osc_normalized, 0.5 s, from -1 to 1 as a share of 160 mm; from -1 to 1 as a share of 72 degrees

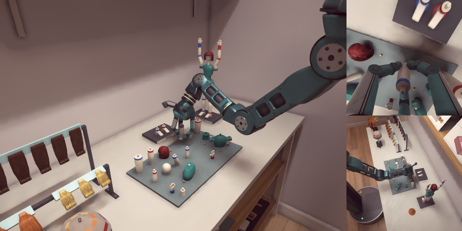R 589 -14 61, 11 8 -99, -19 -98 -10, 13, tips 0 -14 152, 13 7 151, -14 8 152. Base. Camera -10 674 596, 61 -66 -44, -74 -67 -2

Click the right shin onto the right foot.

[0.264, 0.014, 0.187, -0.002, 0.010, -0.156, 0.99, 0.000, -0.009, 0.003, 0.007, 0.007, 0.001, -0.007, 0.006, 0.000, 0.000, 0.000, 0.000]
